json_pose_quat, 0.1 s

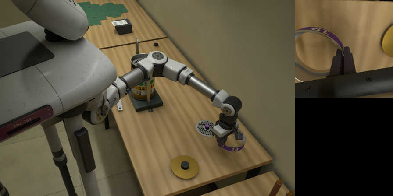R 688 -297 89, 0 -1 -100, -100 10 0, 3. Base. Camera -82 -696 1034, 49 58 -65, 76 -64 0
{"arm": {"position": [0.688, -0.297, 0.089], "rotation": [0.002, 0.672, -0.741, 0.003], "gripper": 0.003}, "base": [0.000, 0.000, 0.000]}

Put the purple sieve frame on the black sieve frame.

{"arm": {"position": [0.692, -0.257, 0.128], "rotation": [0.002, 0.672, -0.741, 0.002], "gripper": 0.000}}
